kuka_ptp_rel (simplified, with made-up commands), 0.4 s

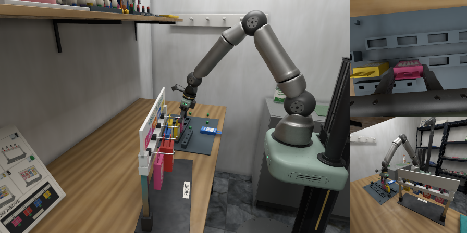R joints 20 31 8 112 -1 23 -13, 563 -109 98, 27 0 -96, 0 -100 0, 51. Torso joints 518. Base. Camera 306 994 573, 24 -89 -38, -96 -26 1

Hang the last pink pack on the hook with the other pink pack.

PTP_REL {A1 2.93, A2 -9.31, A3 1.73, A4 5.40, A5 1.68, A6 4.03, A7 -2.14}
GRIP(47.0)
